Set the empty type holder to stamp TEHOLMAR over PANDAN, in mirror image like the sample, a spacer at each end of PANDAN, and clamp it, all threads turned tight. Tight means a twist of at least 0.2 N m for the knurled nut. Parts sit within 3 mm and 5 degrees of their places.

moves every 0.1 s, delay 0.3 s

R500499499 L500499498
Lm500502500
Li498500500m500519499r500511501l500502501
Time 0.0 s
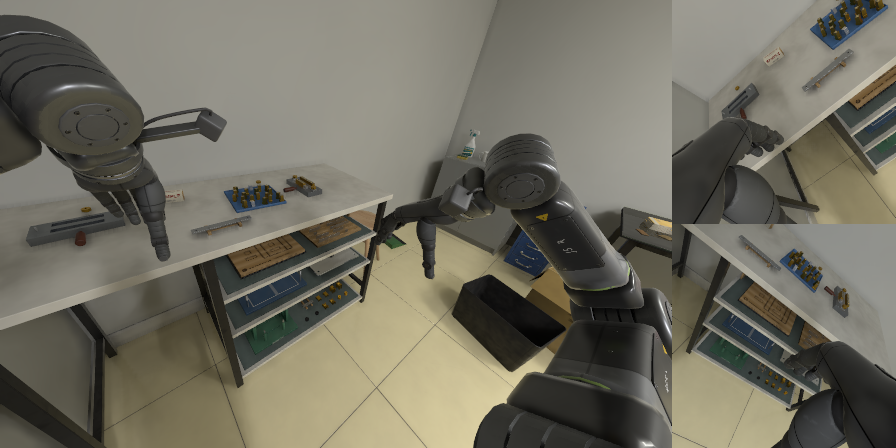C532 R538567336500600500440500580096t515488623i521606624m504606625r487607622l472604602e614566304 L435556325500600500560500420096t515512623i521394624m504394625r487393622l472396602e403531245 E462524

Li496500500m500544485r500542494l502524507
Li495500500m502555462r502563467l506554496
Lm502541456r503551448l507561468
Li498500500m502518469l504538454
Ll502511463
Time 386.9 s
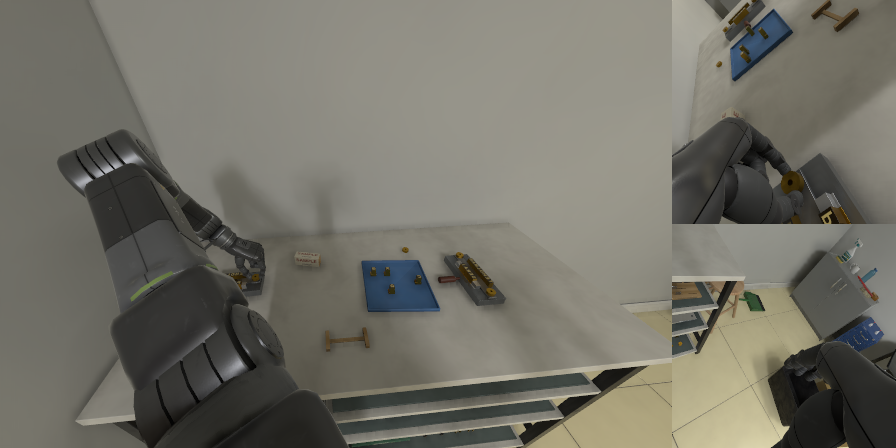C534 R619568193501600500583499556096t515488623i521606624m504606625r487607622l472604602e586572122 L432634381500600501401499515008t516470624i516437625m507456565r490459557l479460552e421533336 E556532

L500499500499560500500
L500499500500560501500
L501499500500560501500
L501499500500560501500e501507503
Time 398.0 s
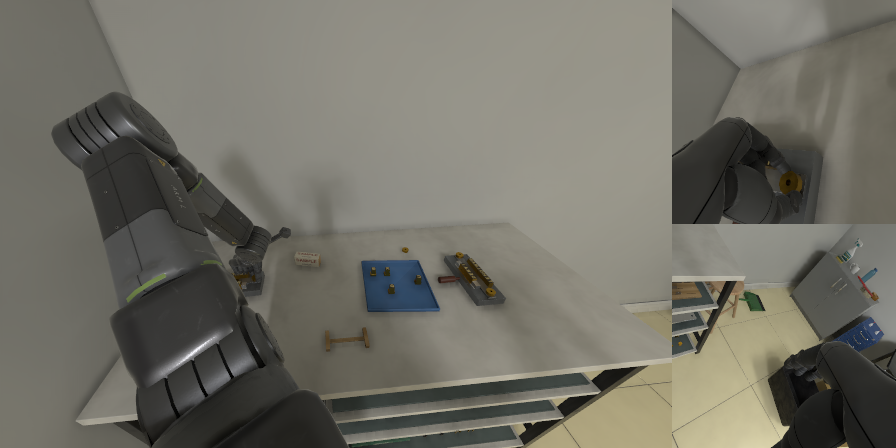C534 R619568193500600500583500556096t515488623i521606624m504606625r487607622l472604602e586572123 L432635381500600499562499422009t515469624i515436625m507455563r490458556l478458551e426518331 E556532

hold
hold
Lt500491498i502510498
Lt500499500i500501500
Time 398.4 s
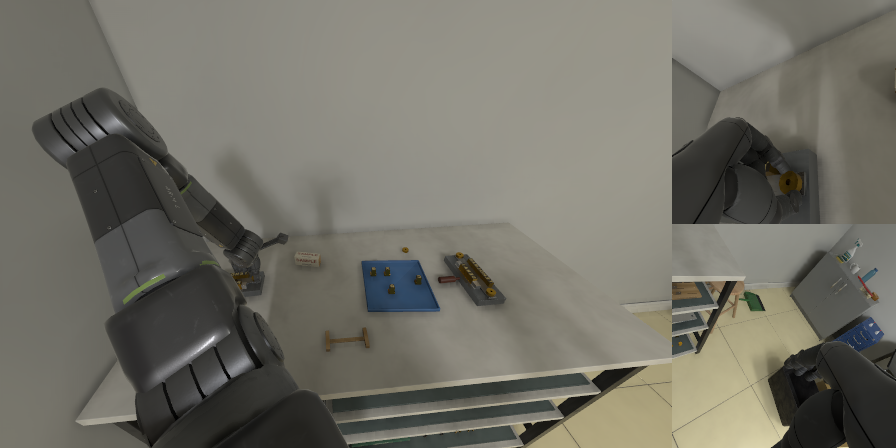C534 R619568193500600500583500556096t515488623i521606624m504606625r487607622l472604602e586572122 L432635381500600500553500415009t515469624i515436625m507455563r490458556l478458551e425517330 E556532

Lt500499500i500501500
hold
L501492500
L501478500
L501464500
L501456500t500501500m500501503r500501502l500501502
L502458500m500500504r500501504l500501503
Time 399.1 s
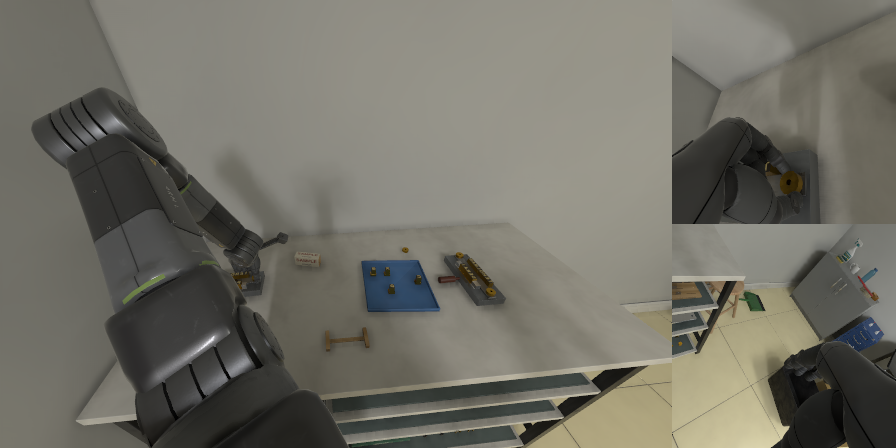C534 R619568193500600500583500556096t515488623i521606624m504606625r487607622l472604602e586572122 L432633381500600500553500416010t515470625i515435625m507455563r490458556l478458551e426514328 E556532

L501469501t500502500m500501508l501503504
L501481501r500501506l501501505
L501492501m499499504
Lm499500502r500501505l500500503
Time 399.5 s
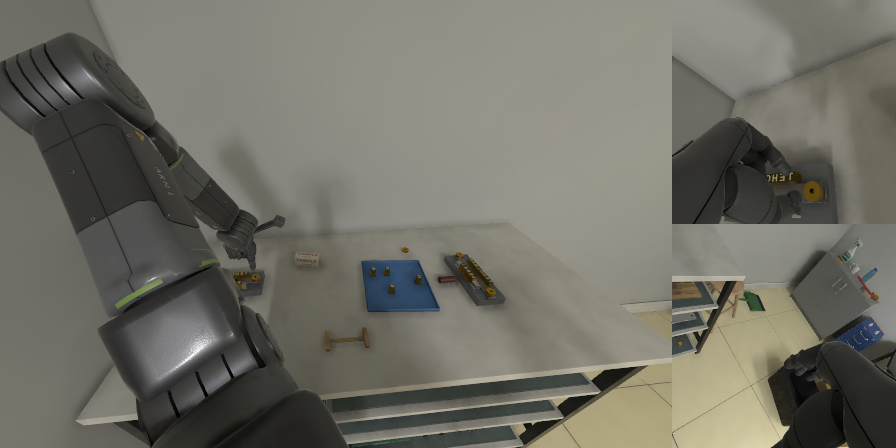C534 R619568193500600500583500556096t515488623i521606624m504606625r487607622l472604602e585572123 L432617381500600500554501416009t515470624i516436625m507455566r490459559l478459553e433502321 E556532

Lm500500502r500500502
Lm500500502r500500502l500500502
Lm500500502
L501500501
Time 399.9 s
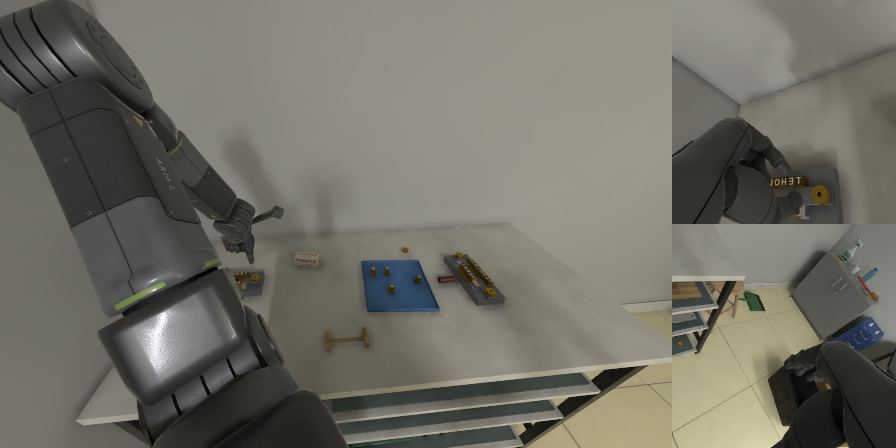C534 R619568193500600500583500556096t515488623i521606624m504606625r487607622l472604602e586572123 L432614381500600500554500416010t515470624i516436625m506456571r490460565l478461558e434500320 E556532

L502500503500501500500e495503500
L503502506500502499500m500500501e491505500
L504503509501503499500e487509500
L504505512502504498500e484512501
L506506515502505498500e481516502
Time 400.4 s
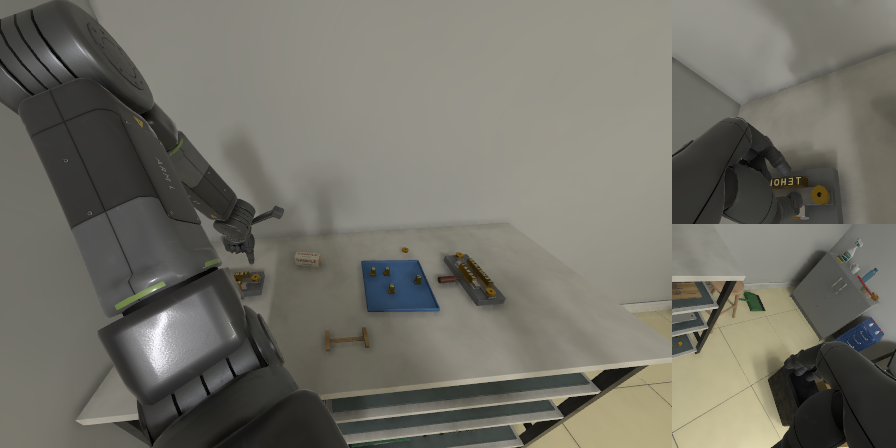C534 R619568193500600500583500556096t515488623i521606624m504606625r487607622l472604602e585572123 L433614381500600500553500415010t515470624i516436625m506456574r490460566l478461559e433501320 E556532

L509507519502507498500e477520503
L512508522503508498500e475525504
L514509525504509498500e475529505
L518510528505509497500e475534506
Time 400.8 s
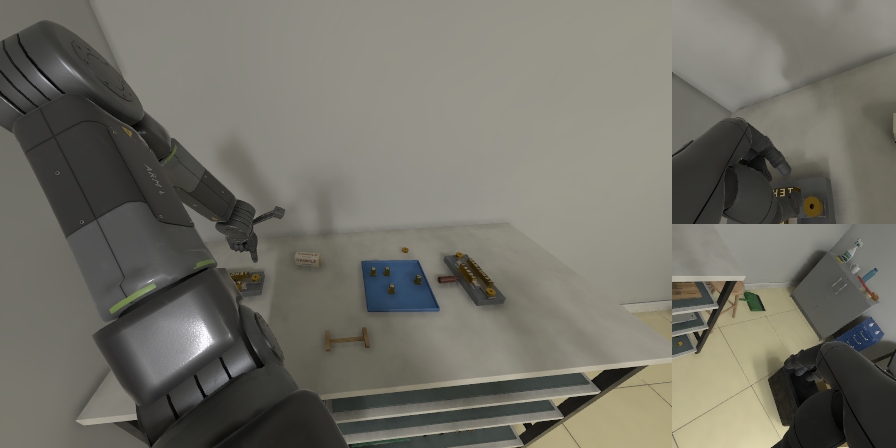C534 R619568193500600500583500556096t515488623i521606624m504606625r487607622l472604602e586572123 L435616386503600502548501412009t515470624i516436625m506456574r490460566l478461559e426507321 E556532

L522509531506510497500e476538508
L527507533506511498500e479541510
L531505536507512499500e483543512
L537504538508512499500e489547516
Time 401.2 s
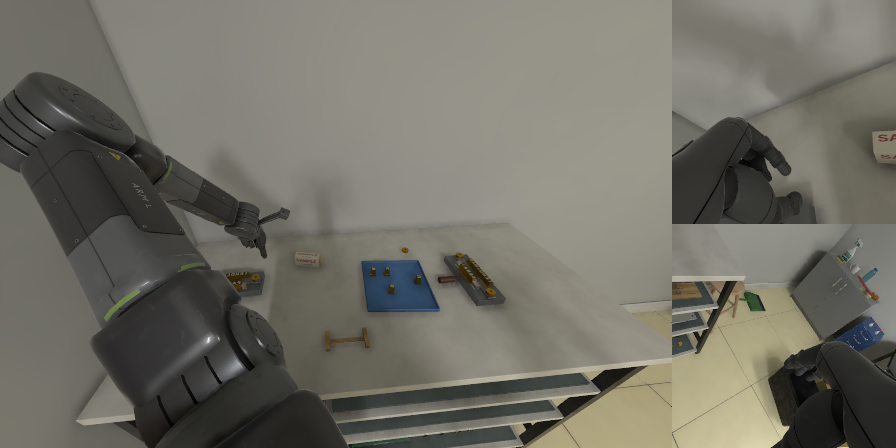C534 R619568193500600500583500556096t515488623i521606624m504606625r487607622l472604602e586572123 L441620397507600507537504407009t515470624i516436625m506456574r490460566l478461559e417520324 E556532

L543503539508511499500e496549520
L551504539507510499500e505551525
L558508537505507499500e516552531
L565510532502504499500e527549535
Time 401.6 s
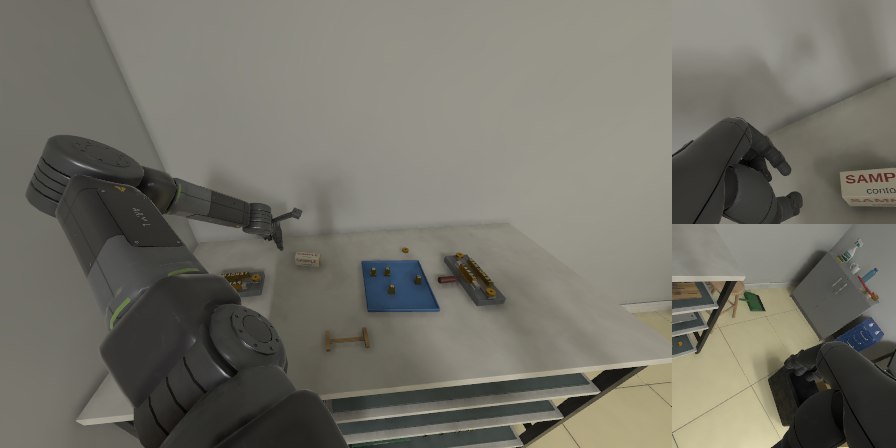C534 R619568193500600500583500556096t515488623i521606624m504606625r487607622l472604602e586572123 L454623411511598515521512403010t515470624i516436625m506456574r490460566l478461559e412538330 E556532

L571508526500502499500e537541535
L575503520499502500500
L579496515498503500500
L583487511498504501500e555521529
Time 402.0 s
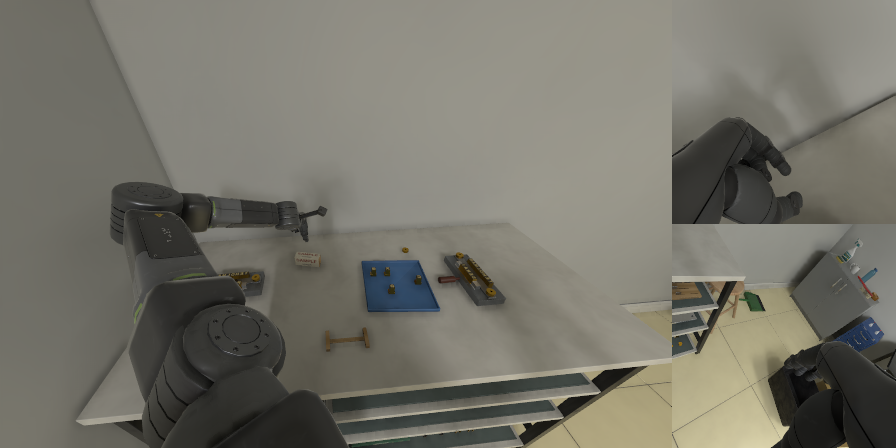C534 R619568193501600500583499556096t515488623i521606624m504606625r487607622l472604602e586573123 L477626425514597518513516402010t515470624i516436625m506456574r490460566l478461559e422557343 E556532

L584480507499504501500e560512526
L583471503500505502500e562503522
L579466497500505502500e559498516
L576461493501505503500e560493512
